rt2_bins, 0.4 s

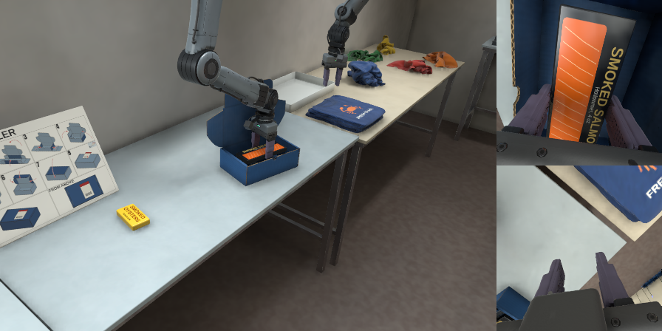R 160 -441 222, 0 -1 -100, -47 -88 0, 44. L 57 24 75, 0 0 -100, 100 -2 0, 69. Base. Camera -965 954 818, 66 -56 -51, -62 -78 5

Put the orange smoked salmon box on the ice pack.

0 128 128 128 128 128 128 137 129 128 98 128 128 128 79 128 128 128
